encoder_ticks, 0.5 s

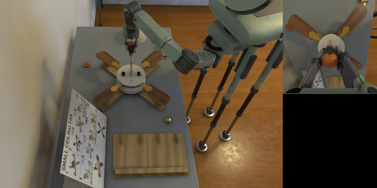R joints -31 119 72 91 60 105 49, 662 -175 1054, 0 0 -100, -88 47 0, 31. Torso joints 586. Base. Camera 1072 823 2042, -27 -54 -79, -92 39 5
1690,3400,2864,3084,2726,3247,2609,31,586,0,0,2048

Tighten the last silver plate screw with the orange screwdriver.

1680,3409,2866,3097,2716,3237,1828,25,587,0,0,2048
